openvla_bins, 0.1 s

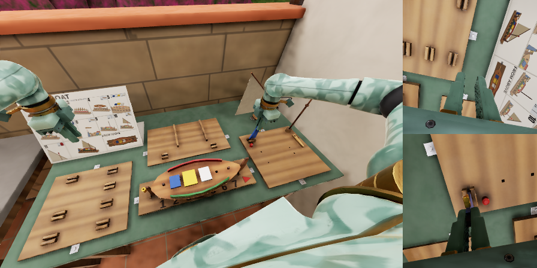R 272 -36 637, 1 66 75, 26 73 -64, 5. L -451 9 479, 0 66 75, -25 -73 64, 16. Base. Head -24 49. Camera 566, 0 -66 -75

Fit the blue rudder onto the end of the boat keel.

125 118 115 128 128 128 0 128 128 128 128 128 128 37 128 128 128 128 128
